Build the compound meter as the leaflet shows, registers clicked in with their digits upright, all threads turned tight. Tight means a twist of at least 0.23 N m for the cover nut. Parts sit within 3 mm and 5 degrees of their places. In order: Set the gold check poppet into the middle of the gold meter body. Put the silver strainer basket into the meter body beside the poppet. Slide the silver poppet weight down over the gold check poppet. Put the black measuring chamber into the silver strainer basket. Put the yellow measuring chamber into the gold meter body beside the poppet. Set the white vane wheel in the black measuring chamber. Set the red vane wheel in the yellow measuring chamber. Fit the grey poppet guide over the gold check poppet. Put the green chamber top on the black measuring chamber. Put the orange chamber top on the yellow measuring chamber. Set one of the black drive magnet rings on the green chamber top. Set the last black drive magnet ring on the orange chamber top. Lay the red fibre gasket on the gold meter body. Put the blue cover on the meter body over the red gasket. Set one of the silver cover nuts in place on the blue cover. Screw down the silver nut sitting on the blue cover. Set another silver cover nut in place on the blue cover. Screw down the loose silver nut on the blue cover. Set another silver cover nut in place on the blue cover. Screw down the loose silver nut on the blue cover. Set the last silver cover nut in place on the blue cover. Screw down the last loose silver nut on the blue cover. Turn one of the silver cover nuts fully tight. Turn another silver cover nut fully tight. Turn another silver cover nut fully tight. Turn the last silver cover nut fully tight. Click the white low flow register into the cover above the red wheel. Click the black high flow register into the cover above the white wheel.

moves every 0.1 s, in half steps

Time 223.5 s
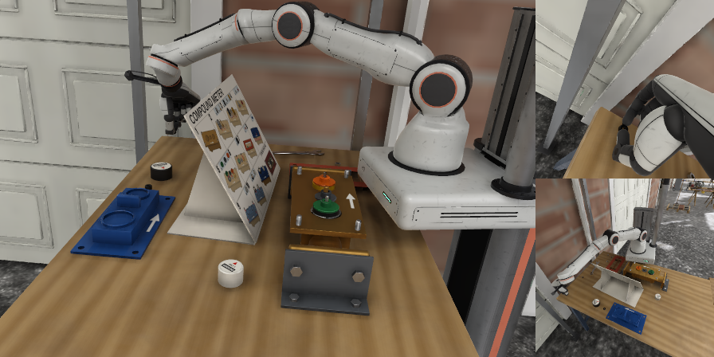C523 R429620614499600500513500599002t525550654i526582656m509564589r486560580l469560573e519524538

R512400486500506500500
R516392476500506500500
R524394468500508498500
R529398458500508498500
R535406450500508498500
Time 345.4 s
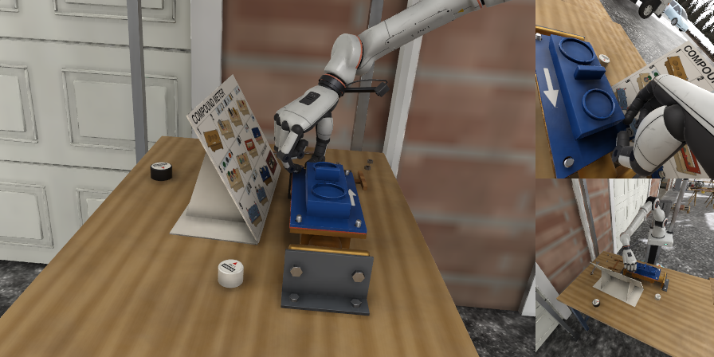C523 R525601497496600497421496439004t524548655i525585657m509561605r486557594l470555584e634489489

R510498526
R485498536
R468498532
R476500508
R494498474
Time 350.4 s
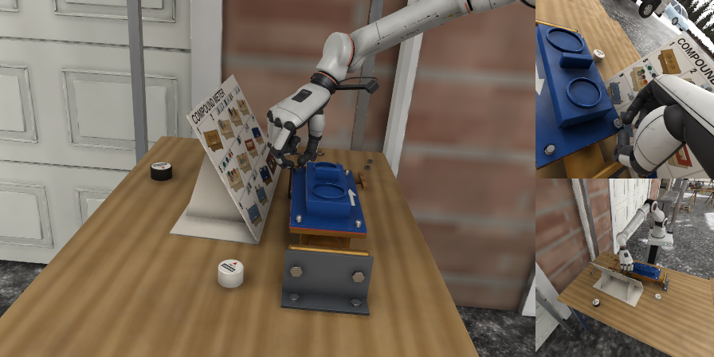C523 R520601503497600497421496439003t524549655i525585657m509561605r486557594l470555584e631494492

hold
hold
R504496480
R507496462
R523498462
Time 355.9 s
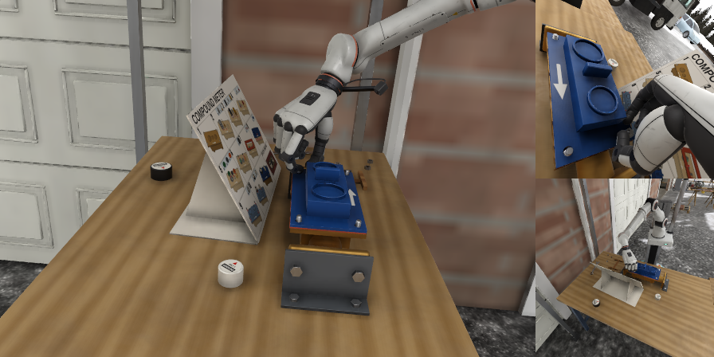C523 R525601497496600497429495430003t525549655i525585657m509561605r486557594l470555584e632492490

R498498532500496498500
R476498532500496498500
R462498525502496500500
R474496502502496502500
R506500470500496500500
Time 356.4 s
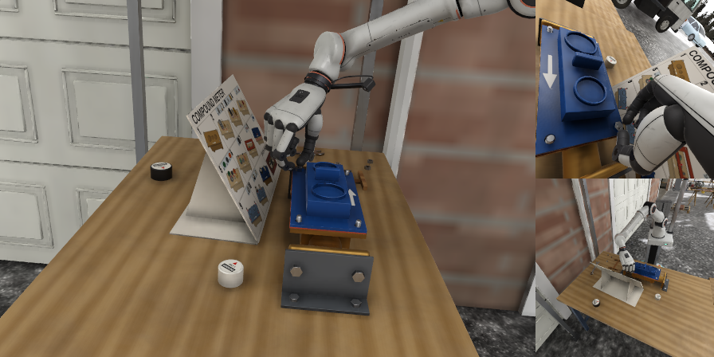C523 R520601501497600497432496427004t523548655i525585657m509561605r486557594l470555584e628498493

R530496468500496502500
R542496477
R530500488500498500500t502504499
Rt500501500
hold
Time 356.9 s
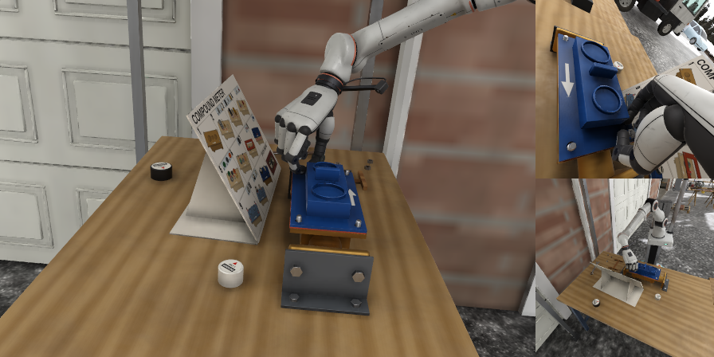C523 R526601497497600497434496425003t525549655i525585657m509561605r486557594l470555584e632492490

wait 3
R504498500
R504498502
Ri500499499
hold
hold
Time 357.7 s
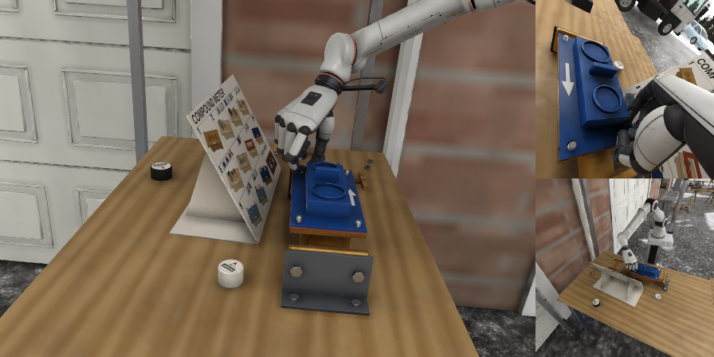C523 R526601497497600497434496425003t524549655i525585657m509561605r486557594l470555584e632493490

R496498518500498500500i500498499
R489498536500496500500
R472500530i500499500
R462498525
R476500514i501495499
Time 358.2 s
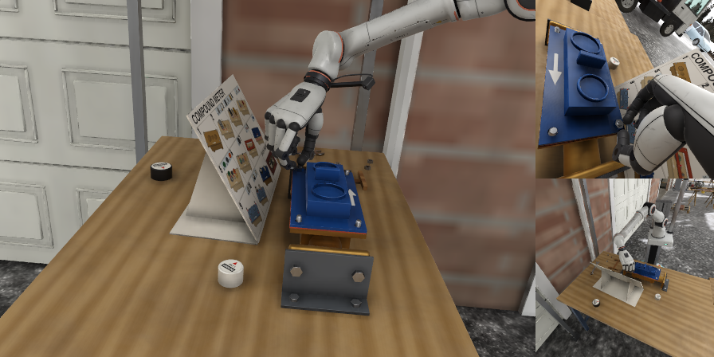C523 R521601502497600497435496424003t524549655i525585657m509561605r486557594l470555584e628500494

Ri500499500
R500496498
Ri500501500
R502494500t500497500i499503500
R510478508502502498500t500493500i499506500
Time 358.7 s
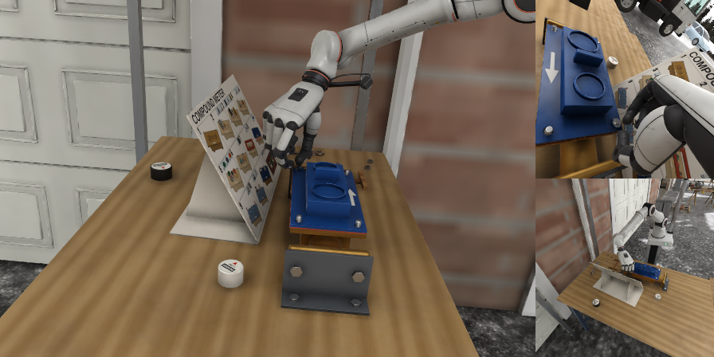C523 R520600503498600497435496424004t524548655i525586656m509561606r486557594l470555584e627501494

R522460522504504498500t500494500i499506500
R541460545504508498500
R559474567504512496500
R569488579502514496500
R571494581500514498500
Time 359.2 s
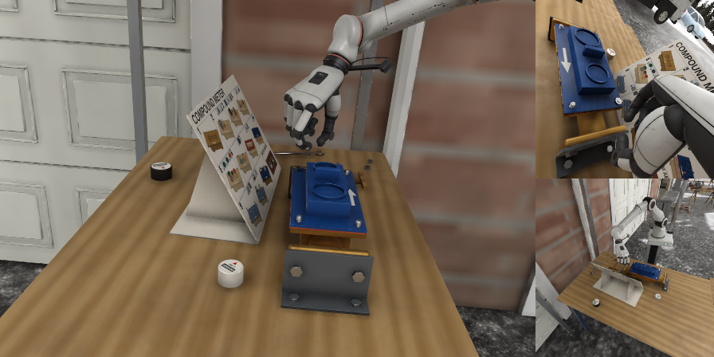C523 R532593517499600500428500430012t524543655i525591657m509561606r486557594l470555584e636491497

R571498581500514498500
R571500581500516498500
R571502581500518498500
R571504581500518500500
R569508581502518500500
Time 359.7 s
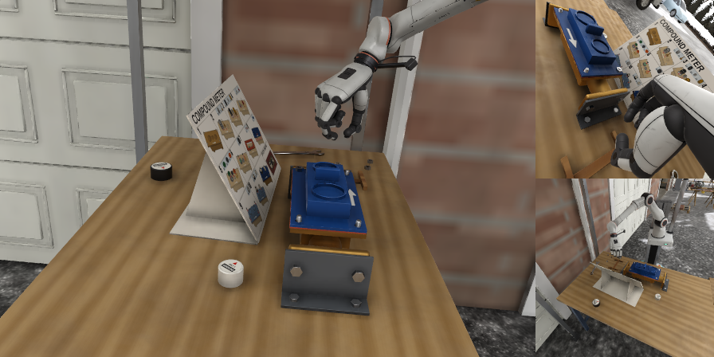C523 R551594540499600499418499443012t524543655i525591657m509561606r486557594l470555584e647486504

R571512581502518498500
R571518577500518498500
R567526577500518498500
R567536575502518498500
R563546571502516498500
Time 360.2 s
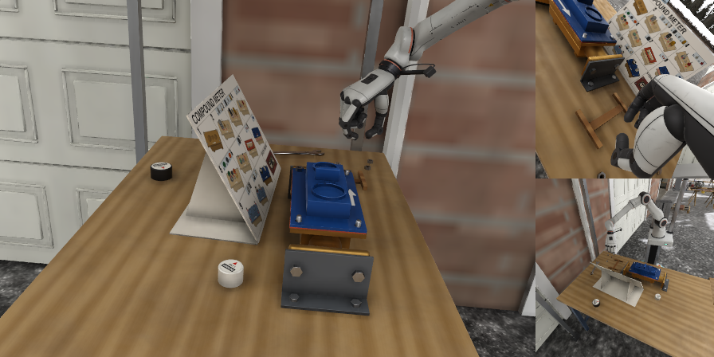C523 R571602564500600499409499459012t524543655i525591657m509561606r486557594l470555584e655486512

R557558563502514500500
R547570553502514500500
R533574536502510498500
R520570520502508498500
R510554508502506500500
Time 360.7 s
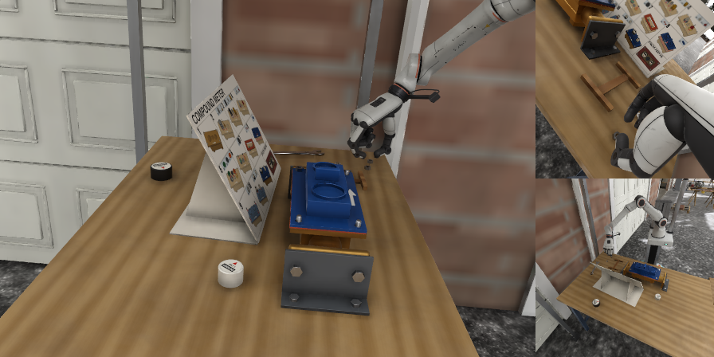C523 R581621575500600499405500469012t524543655i525591657m509561606r486557594l470555584e657494522

R504538502
R502520500
hold
hold
hold
